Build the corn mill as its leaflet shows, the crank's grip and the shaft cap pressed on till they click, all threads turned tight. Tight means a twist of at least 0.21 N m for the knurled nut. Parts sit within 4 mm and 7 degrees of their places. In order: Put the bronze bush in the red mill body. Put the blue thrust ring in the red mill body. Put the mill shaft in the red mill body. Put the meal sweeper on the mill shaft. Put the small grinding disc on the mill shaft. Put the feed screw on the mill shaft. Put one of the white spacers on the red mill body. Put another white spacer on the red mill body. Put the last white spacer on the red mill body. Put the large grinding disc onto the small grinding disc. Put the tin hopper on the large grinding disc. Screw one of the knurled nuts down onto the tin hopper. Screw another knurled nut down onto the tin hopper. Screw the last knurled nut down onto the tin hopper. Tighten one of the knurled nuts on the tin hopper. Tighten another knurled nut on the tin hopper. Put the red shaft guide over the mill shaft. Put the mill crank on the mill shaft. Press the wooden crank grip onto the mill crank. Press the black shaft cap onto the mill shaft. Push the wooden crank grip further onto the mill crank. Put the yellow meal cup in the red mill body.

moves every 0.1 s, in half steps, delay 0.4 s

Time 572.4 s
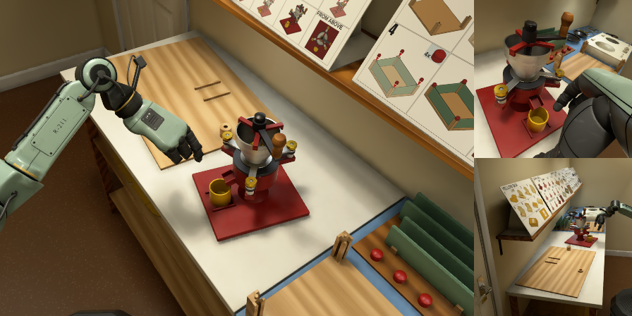C546 R470673425520594528582500443052t519507649i520605650m508552589r487549579e384650358

hold
hold
hold
hold
hold
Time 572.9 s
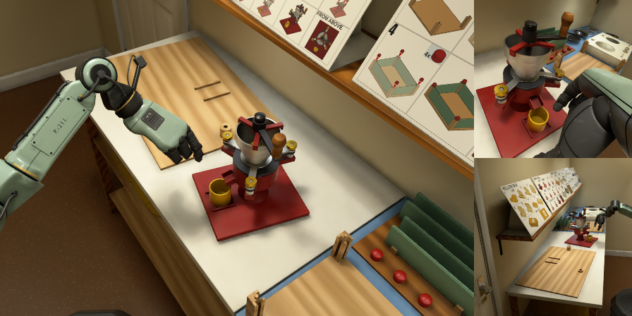C546 R470673425520594528582500443052t519507649i520605650m508552589r487549579e384650358

hold
hold
hold
hold
hold
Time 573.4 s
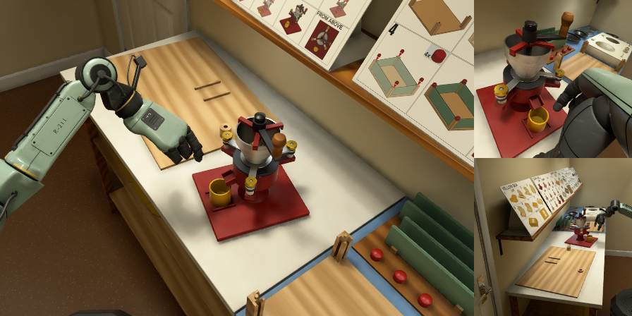C546 R470673425520594528582500443052t519507649i520605650m508552589r487549579e384650358

done
